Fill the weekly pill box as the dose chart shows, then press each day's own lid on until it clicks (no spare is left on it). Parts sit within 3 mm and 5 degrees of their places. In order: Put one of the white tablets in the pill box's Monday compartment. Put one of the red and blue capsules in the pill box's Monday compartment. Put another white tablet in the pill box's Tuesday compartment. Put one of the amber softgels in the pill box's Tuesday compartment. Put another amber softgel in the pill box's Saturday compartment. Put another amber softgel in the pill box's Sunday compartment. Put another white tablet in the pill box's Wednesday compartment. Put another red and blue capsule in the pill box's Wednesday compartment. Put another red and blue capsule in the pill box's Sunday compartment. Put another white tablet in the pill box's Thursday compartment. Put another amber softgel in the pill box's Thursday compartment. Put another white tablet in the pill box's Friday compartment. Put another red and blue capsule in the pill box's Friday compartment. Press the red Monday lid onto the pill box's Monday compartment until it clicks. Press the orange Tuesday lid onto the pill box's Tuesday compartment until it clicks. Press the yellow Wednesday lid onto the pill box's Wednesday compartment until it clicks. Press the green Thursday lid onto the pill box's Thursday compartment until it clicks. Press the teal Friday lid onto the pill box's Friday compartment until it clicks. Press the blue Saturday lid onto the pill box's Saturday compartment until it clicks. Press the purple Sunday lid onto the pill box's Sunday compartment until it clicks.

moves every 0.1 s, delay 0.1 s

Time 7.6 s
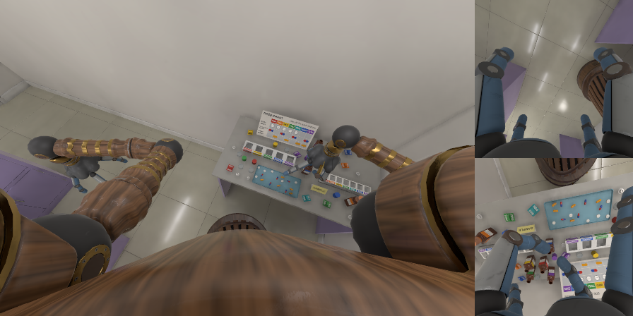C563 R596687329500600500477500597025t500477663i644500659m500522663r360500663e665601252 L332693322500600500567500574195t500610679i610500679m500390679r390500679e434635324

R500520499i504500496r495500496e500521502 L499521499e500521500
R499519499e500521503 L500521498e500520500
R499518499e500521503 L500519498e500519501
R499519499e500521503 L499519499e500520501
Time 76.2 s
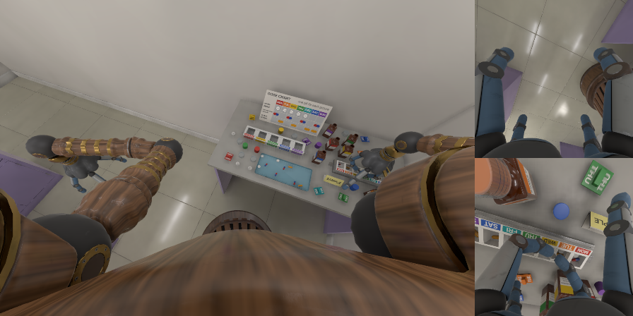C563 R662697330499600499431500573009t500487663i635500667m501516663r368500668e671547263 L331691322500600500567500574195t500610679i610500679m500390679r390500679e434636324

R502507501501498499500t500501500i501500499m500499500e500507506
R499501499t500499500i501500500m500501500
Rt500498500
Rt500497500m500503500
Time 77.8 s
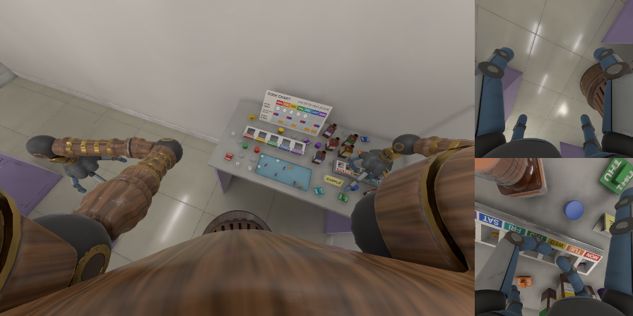C563 R663700330500600500428500569020t500480662i643500660m500520662r358500661e671550264 L331691322500600500567500574195t500610679i610500679m500390679r390500679e433636324

R466470499500498500500i499500500m500498499r500500499e495474507
R459467499500498500500t500501500i503500497m500499500r496500496e495474505
R457467499499498500500t500500501i505500496m500500501r495500496e499487493
R456470498499498500500i508500492r491500492
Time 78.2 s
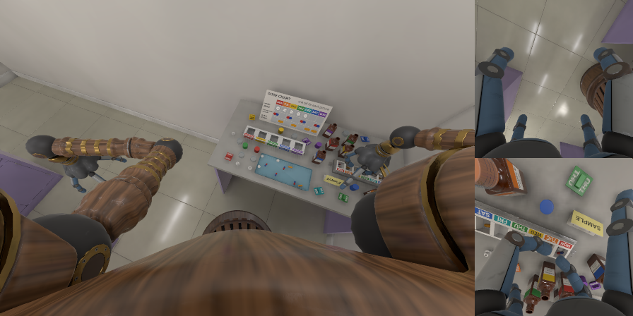C563 R649687330501600500426500568017t500481662i640500663m500518662r360500663e670539264 L331691322500600500567500574195t500610679i610500679m500390679r390500679e434636324

R455474498500497501500i505500496r495500496
R451483499500497501500r496500496
R447493499500497501500r499500499
R446498499r499500499e498509526
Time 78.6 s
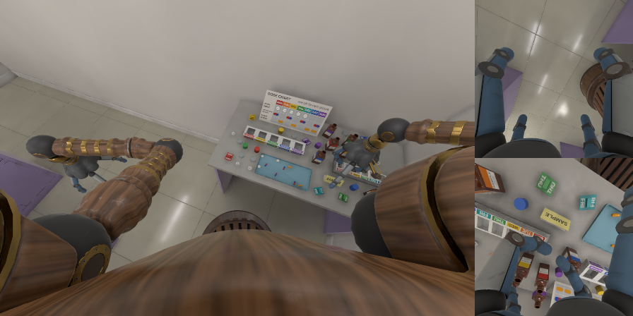C563 R628678330501600500424500565018t500481663i646500657m500519663r355500658e669535265 L331691322500600500567500574195t500610679i610500679m500390679r390500679e434636325

R446499498500498500500
R446500498499497500500
R446501498500497501500
R447504498500497501500e493525537
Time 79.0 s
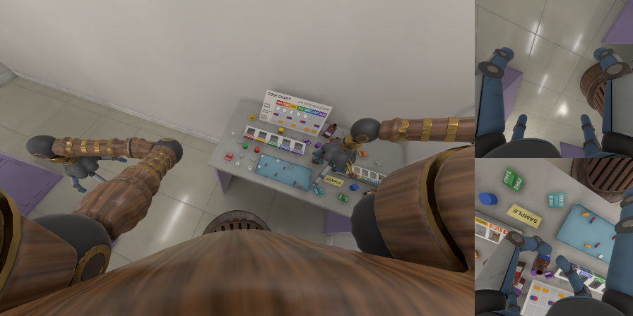C563 R605678330501600500421501562018t500481663i646500658m500519663r354500657e668541277 L331691322500600500567500574195t500610679i610500679m500390679r390500679e434636324

R447507498500497500500e490527543
R448511498500497500500
R449515499
R450517498500498500500
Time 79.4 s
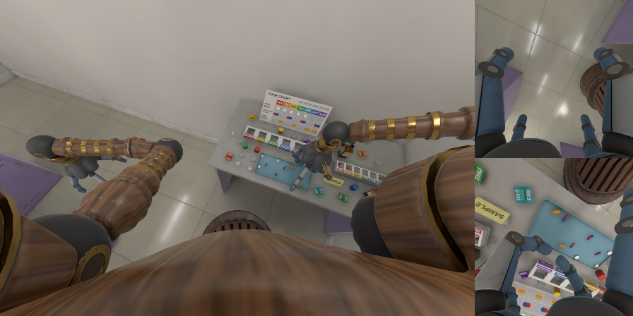C563 R582682329501600500419501559018t500481663i646500658m500519663r354500657e664553294 L332691322500600500567500574195t500610679i610500679m500390679r390500679e434636324

R450517498500497500500
R453518498500497501500e472537541
R458518498500498501500
R472516498
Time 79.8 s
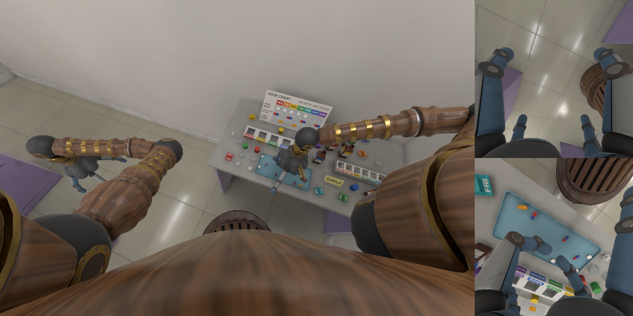C563 R561690329500600499417501556018t500481663i646500658m500519663r354500657e654571312 L332691322500600500567500574195t500610679i610500679m500390679r390500679e434636324

R485513499500499500500
R495507499
R498503499
hold
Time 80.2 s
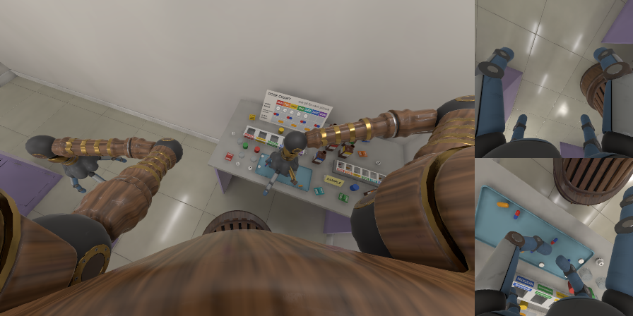C563 R555695329501600499416501555018t500481663i646500658m500519663r354500657e648580318 L332691321500600500567500574195t500610679i610500679m500390679r390500679e434636324

hold
hold
R500508499
R500518498
R500525498
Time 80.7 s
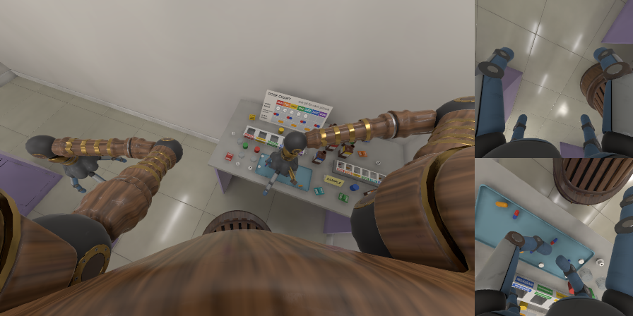C563 R555696329500600499416501555018t500481663i646500658m500519663r354500657e648581318 L332691322500600500567500574195t500610679i610500679m500390679r390500679e434636324

R500526499
R500519499
R499511499
R499505498
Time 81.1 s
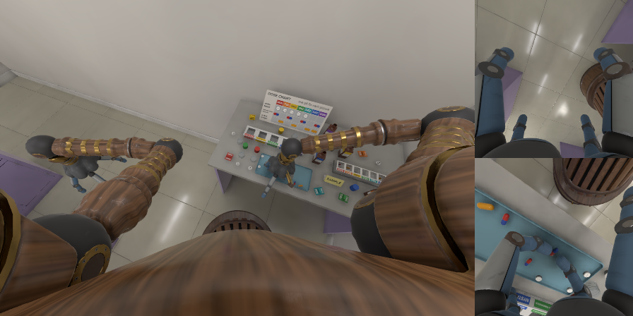C563 R555707328500600499416501555018t500481663i646500658m500519663r354500657e646588318 L332691322500600500567500574195t500610679i610500679m500390679r390500679e434636324

hold
hold
Rt500502500m500498500
R501500499t500505500m500496500
hold
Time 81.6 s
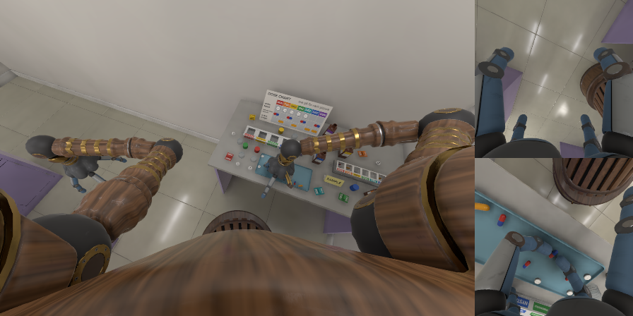C563 R555708328500600499416500555017t500482663i646500658m500518662r354500657e646589318 L332691322500600500567500574195t500610679i610500679m500390679r390500679e434636324

Rt500505500m500496500
Rt500505500m500496500
Rm500496500
Rt500504500m500496500
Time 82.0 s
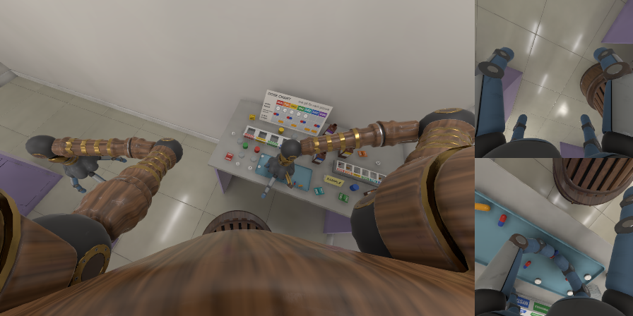C563 R555708328500600499416501555006t500488662i646500658m500514662r354500657e646589317 L332691322500600500567500574195t500610679i610500679m500390679r390500679e434636324

Rt500500499i499500501m500499499r501500501
R500500499t500501499i496500504m500498498r505500504
R500496499t500502498i494500505m500496497r507500506
R500491499r507500506
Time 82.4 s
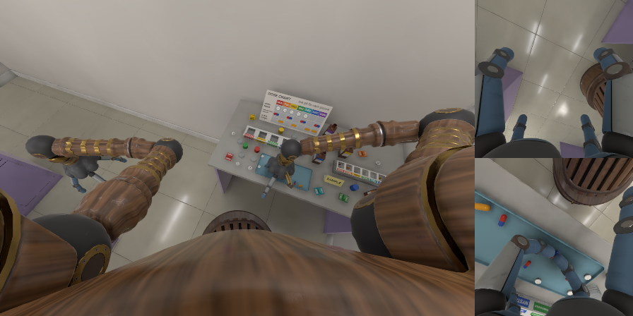C563 R555708328500600499416501555004t500489663i645500659m500513662r355500659e646589317 L332691322500600500567500574195t500610679i610500679m500390679r390500679e434636324

R500484499i497500503m500497499r507500506
R499480499e502484504
R499480499i501500499r501500501
R500485499
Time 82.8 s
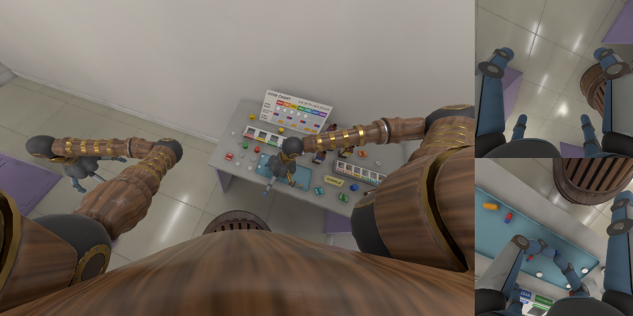C563 R555702328500600499416500555003t500490662i638500665m500512663r363500666e647585318 L332691322500600500567500574195t500610679i610500679m500390679r390500679e434636324

R500492499t500502499i499500501m500497498
R500497500i498500502r499500499
hold
Ri500500499
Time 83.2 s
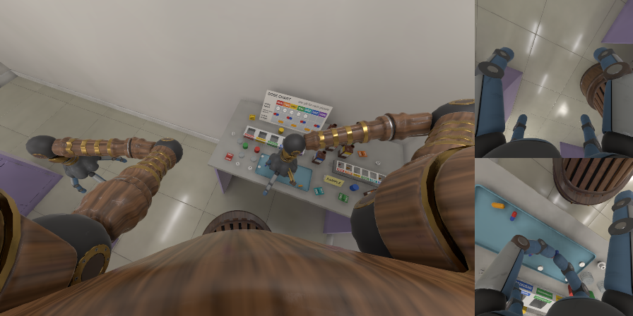C563 R555698328500600499416501555003t500490663i637500665m500512663r363500665e648582318 L332692322500600500567500574195t500610679i610500679m500390679r390500679e434636324

R501499498
R508494497500501500500i500500499
R517488497500503500500i496500503
R529480495501505500500
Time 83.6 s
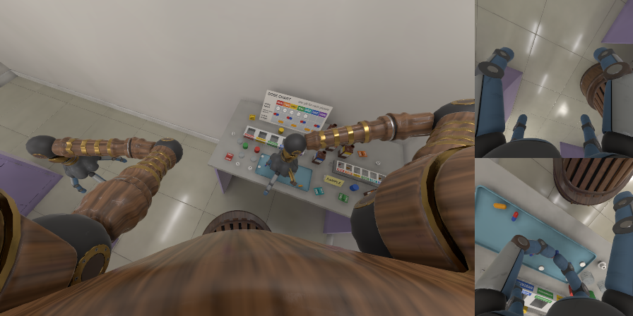C564 R556697328500600499417501555003t500490663i636500665m500512663r366500667e649581317 L332692321500600500567500574195t500610679i610500679m500390679r390500679e434636324

R539474493500506500500
R543471492500507500500
R545470493500508500500e525455457
R545470494500509500500e520452456
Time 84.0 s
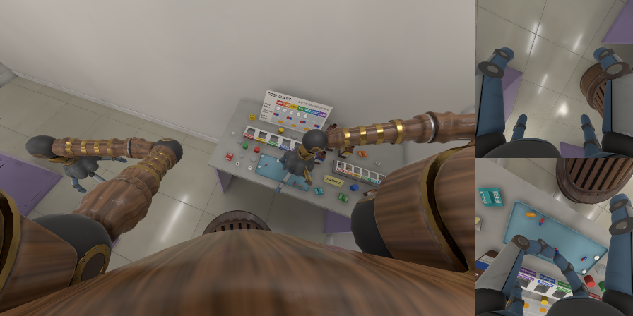C563 R572687326500600500422500562003t500490663i632500668m500512663r366500667e660567302 L332692321500600500567500574195t500610679i610500679m500390679r390500679e434636324

R546473494500509500500e515454455
R549484494500509500500
R552495495500510500500
R554504496500512500500
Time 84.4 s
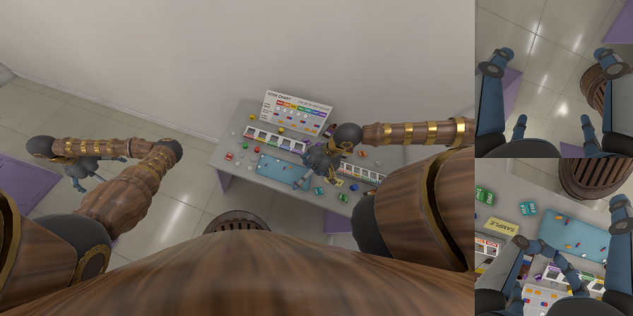C563 R593676324500600500431500572003t500490663i632500668m500512663r366500667e668548281 L332691322500600500567500574195t500610679i610500679m500390679r390500679e434636324

R554507497500512499500
R554509498500512499500e503492470
R553510499500513499500e502495475
R552511501500514499500e502500479
